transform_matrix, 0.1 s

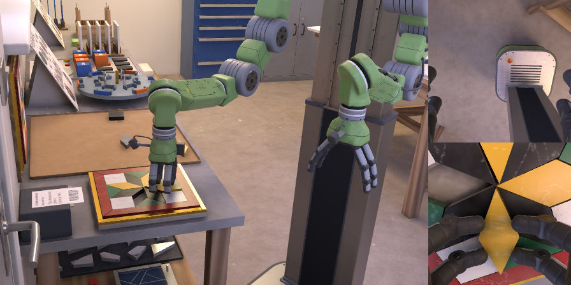R 551 -183 32, 1 0 -100, -81 -59 -1, 23, tips 19 -21 130, 18 19 131, -18 19 131, -18 -20 131. L 330 205 137, 0 0 -100, 0 -100 0, 126, tips 18 74 147, 18 -74 147, -18 -74 147, -18 74 147. Base. Camera 1376 665 682, -71 -58 -40, -65 76 5
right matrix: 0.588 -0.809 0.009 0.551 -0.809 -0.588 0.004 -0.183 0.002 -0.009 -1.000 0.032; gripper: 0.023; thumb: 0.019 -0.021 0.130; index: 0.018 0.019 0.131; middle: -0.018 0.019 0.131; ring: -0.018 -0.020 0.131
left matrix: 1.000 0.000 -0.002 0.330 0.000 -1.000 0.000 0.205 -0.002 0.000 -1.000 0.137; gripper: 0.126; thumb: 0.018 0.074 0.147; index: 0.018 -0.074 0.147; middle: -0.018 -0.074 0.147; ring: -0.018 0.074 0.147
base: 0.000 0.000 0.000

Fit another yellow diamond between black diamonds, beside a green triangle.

right matrix: 0.588 -0.809 0.011 0.551 -0.809 -0.588 0.004 -0.183 0.003 -0.011 -1.000 0.030; gripper: 0.009; thumb: 0.019 -0.017 0.129; index: 0.018 0.012 0.127; middle: -0.018 0.012 0.128; ring: -0.018 -0.012 0.127
left matrix: 1.000 0.000 -0.001 0.330 0.000 -1.000 -0.001 0.205 -0.001 0.001 -1.000 0.137
